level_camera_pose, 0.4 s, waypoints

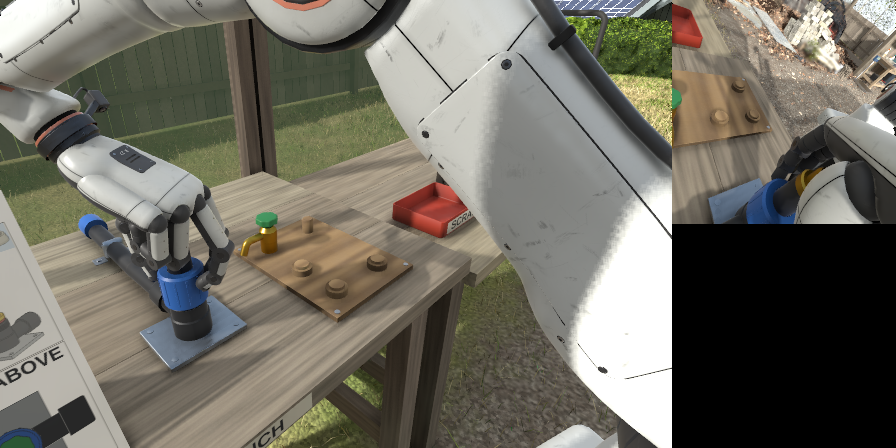R -210 317 453, 1 100 1, 99 -1 -11, 50, tips 22 30 176, 35 100 178, 9 102 178, -14 61 79, -31 60 73. Base. Camera 427, 0 48 88, 100 0 0
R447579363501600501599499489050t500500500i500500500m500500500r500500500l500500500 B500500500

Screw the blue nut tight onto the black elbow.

R448579363500600501590500456035t501526495i498488497m499486496l501500500
